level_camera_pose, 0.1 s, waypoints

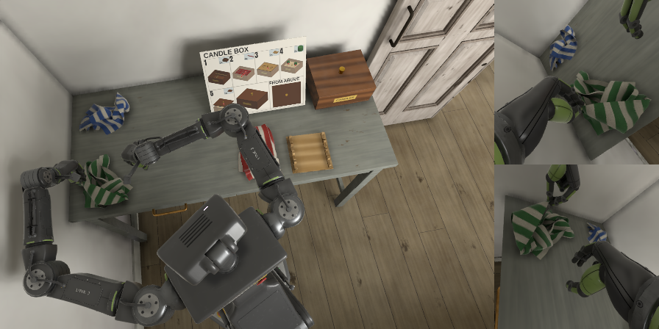R -426 1102 434, 1 100 1, -88 0 47, 40, tips 15 19 125, 24 74 126, 6 74 125, -10 40 66, -22 40 59. L -638 1107 373, 1 98 -19, 3 -19 -98, 0, tips 16 -46 122, 24 -53 125, 6 -50 123, -10 -43 56, -22 -42 51. Base. Camera 2052, -2 93 36, 100 2 0
R394775358501600501412500547040t500500500i500500500m500500500r500500500l500500500 L340777343501598481503481402000t500500500i500500500m500500500r500500500l500500500 B500500500

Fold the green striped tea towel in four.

R394775358501600500412500547040 L340773348501598482503482402000t501486494i498510496m499504498l501501500
